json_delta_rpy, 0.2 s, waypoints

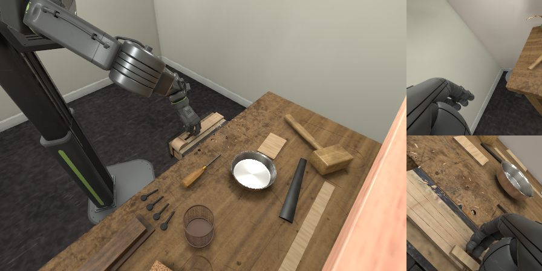R 439 -253 922, -7 11 -99, 53 -84 -13, 26, tips 12 20 105, 20 59 105, 5 58 105, -8 34 56, -18 33 50. L 440 -25 1468, 0 0 -100, -100 0 0, 81, tips 13 10 103, 18 -89 104, 3 -90 105, -11 -90 102, -24 -88 86. Camera 298 -830 1518, 22 65 -73, 95 -31 1

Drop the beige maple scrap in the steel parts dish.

{"right": {"position": {"x": 0.1, "y": 0.0, "z": 0.0}, "grip": 0.18, "thumb": {"thumb_x": 0.0, "thumb_y": 7.0, "thumb_z": 0.0}, "index": {"index_x": 0.0, "index_y": -4.0, "index_z": 0.0}, "middle": {"middle_x": 0.0, "middle_y": -5.0, "middle_z": 0.0}, "ring": {"ring_x": -0.1, "ring_y": 0.8, "ring_z": -0.1}, "little": {"little_x": 0.4, "little_y": 0.7, "little_z": 0.1}}, "left": {"position": {"x": 0.1, "y": 0.1, "z": 0.0}, "rotation": {"roll": 0.0, "pitch": -0.1, "yaw": 0.0}}}
